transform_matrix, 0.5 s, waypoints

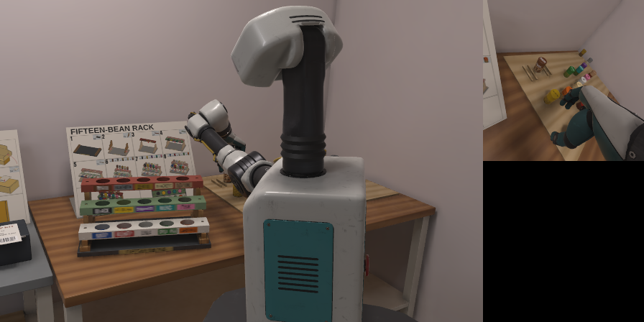R 348 -804 151, 0 0 -100, -34 -94 0, 56, tips 15 11 125, 24 82 125, 6 83 125, -10 41 66, -22 39 60. Base. Camera -42 653 612, 22 -93 -28, -97 -24 4
matrix: 0.942 -0.335 -0.001 0.348 -0.335 -0.942 -0.002 -0.804 -0.001 0.002 -1.000 0.151; gripper: 0.056; thumb: 0.015 0.011 0.125; index: 0.024 0.082 0.125; middle: 0.006 0.083 0.125; ring: -0.010 0.041 0.066; little: -0.022 0.039 0.060
base: 0.000 0.000 0.000

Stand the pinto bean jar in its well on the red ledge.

matrix: 0.942 -0.335 -0.001 0.348 -0.335 -0.942 -0.003 -0.803 0.000 0.003 -1.000 0.152; thumb: 0.015 0.012 0.125; little: -0.021 0.040 0.060
base: -0.041 -0.090 0.076
